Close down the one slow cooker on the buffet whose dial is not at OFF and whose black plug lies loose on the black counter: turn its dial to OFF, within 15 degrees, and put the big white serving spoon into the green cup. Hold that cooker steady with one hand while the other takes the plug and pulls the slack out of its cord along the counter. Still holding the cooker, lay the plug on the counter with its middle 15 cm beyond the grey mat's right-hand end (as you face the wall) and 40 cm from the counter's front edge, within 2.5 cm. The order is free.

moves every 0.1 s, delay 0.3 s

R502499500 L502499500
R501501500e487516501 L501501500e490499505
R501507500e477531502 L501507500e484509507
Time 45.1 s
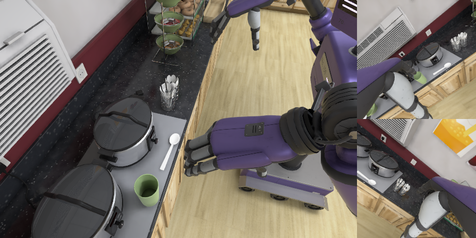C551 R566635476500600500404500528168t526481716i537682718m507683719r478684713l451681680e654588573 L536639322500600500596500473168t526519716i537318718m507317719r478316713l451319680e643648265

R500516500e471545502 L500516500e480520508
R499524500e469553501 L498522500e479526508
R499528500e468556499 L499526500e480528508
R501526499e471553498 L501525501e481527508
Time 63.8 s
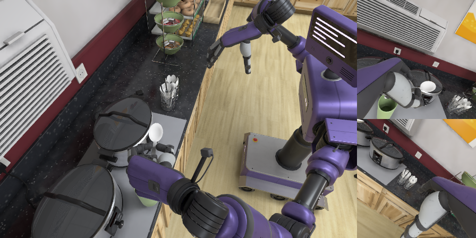C551 R566670476500600500404500527168t526481716i537682718m507683719r478684713l451681680e627648571 L478662349499551586600502501000t529437696i531401698m511422610r482425598l461426589e603709285

L496500473517493501500e524508483
L496500473516493501500
L497500477515494501500
L497501484511495500500
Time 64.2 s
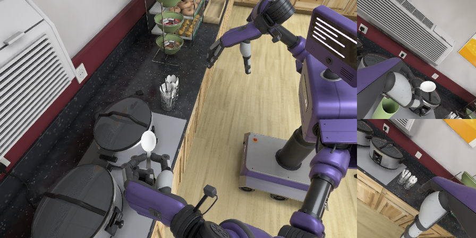C551 R566670476500600500404500527168t526481716i537682718m507683719r478684713l451681680e627648571 L474659337489528595599502511000t529437696i531401698m511422610r482425598l461426589e614716277

L499502489507497500500e496511503
L501500495e490509507
L502500499e488506508
Le488505508
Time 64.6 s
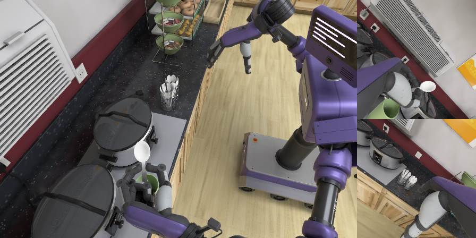C551 R566670476500600500404500527168t526481716i537682718m507683719r478684713l451681680e627648571 L471657327480506598598500520000t529437696i531401698m511422610r482425598l461426589e625718270

hold
hold
hold
L503501499
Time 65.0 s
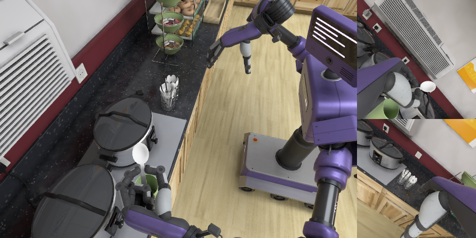C551 R566670476500600500404500527168t526481716i537682718m507683719r478684713l451681680e627648571 L471657326480504598598500520000t529437696i531401698m511422610r482425598l461426589e626719270

L503502499
hold
hold
hold
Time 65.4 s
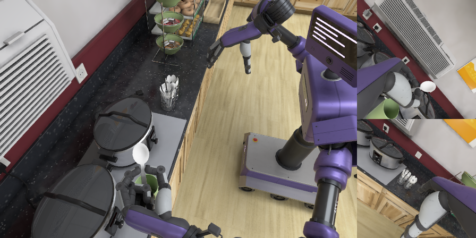C551 R566670476500600500404500527168t526481716i537682718m507683719r478684713l451681680e627648571 L471658326480504598598500520000t529437696i531401698m511422610r482425598l461426589e626719269

L504504505502499503500
L504509512503499506500e502512500
L504513515504500507500
L504513514505500507500
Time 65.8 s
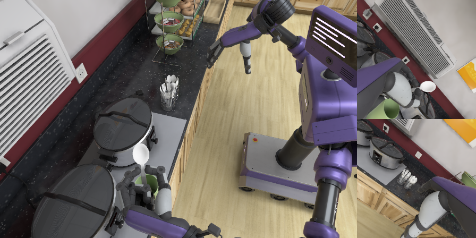C551 R566670476500600500404500527168t526481716i537682718m507683719r478684713l451681680e627648571 L471658327479503598598502521000t529437696i531401698m511422610r482425598l461426589e627719269

L505513514505500507500
L506514513504500507500
L505516513504501506500
L504516508504501505500
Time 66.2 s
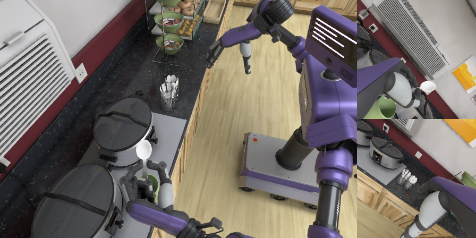C551 R566670476500600500404500527168t526481716i537682718m507683719r478684713l451681680e627648571 L472662334478496598597510522000t529437696i531401698m511422610r482425598l461426589e631722267

L504516500
L505512494
L505508491
L504505490
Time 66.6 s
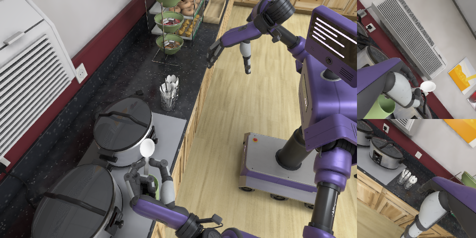C551 R566670476500600500404500527168t526481716i537682718m507683719r478684713l451681680e627648571 L472668338478490597596517524000t529437696i531401698m511422610r482425598l461426589e632734269

L504502490
L505500490
L505499490t501489495i502511495
L504499492t501492496i502507496m500499499r500499499
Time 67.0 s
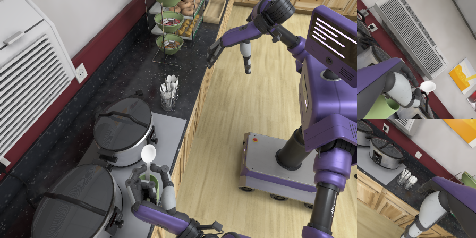C551 R566670476500600500404500527168t526481716i537682718m507683719r478684713l451681680e627648571 L473672335479489597596517523000t529437696i531401698m511422610r482425598l461426589e633739270

Lt501491496i502509496
Lt501493497i501507497
Lt501494498i501506497
hold
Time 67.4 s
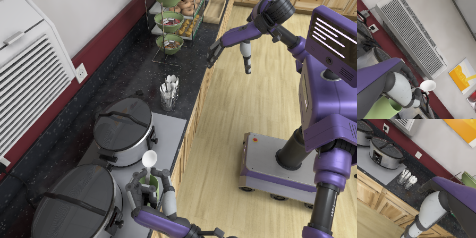C551 R566670476500600500404500527168t526481716i537682718m507683719r478684713l451681680e627648571 L474672331479489597596517523000t529437696i531401698m511421609r482424598l461426589e633739270

hold
Lm500500501
L504499499
hold
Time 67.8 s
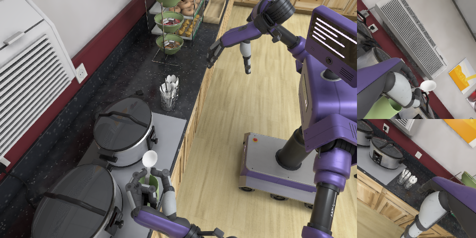C551 R566670476500600500404500527168t526481716i537682718m507683719r478684713l451681680e627648571 L474672331479489597596517522000t529437696i532401699m511421609r483424598l461426588e633739270

hold
hold
hold
L501499492501500498500
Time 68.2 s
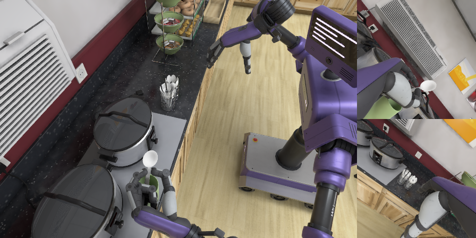C551 R566670476500600500404500527168t526481716i537682718m507683719r478684713l451681680e627648571 L474671331479489597596517523000t529437696i532401698m511421610r483424598l461426588e633739270

L500499486503501495500
L500499483503501494500t501494497e489499506
L500500483503500494500t501492497i501508496r499500500e488503507
L500500485502501495500t501491496i501510495e488499506
L500501486502501495500t502489495i502511494e490496504
